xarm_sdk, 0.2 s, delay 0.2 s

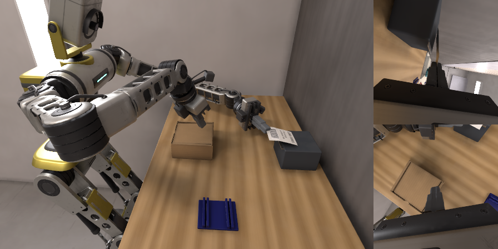R 452 -88 145, 33 33 -88, 71 -71 0, 0. L 661 -28 98, 48 -87 -9, 4 -8 100, 0. Base. Camera 491 -750 533, -11 85 -51, 99 12 -2
right.set_servo_cartesian([451.7, -88.4, 144.6, -180.0, -28.2, 44.9])
right.set_gripper_position(0)
left.set_servo_cartesian([661.4, -28.5, 98.1, 95.0, -0.1, 28.7])
left.set_gripper_position(1)
base.move(0.0, 0.0, 0.0)

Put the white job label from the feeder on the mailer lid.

right.set_servo_cartesian([451.9, -88.4, 144.5, -180.0, -28.2, 44.9])
left.set_servo_cartesian([586.1, -1.2, 130.8, 96.1, -0.1, 27.3])
left.set_gripper_position(0)
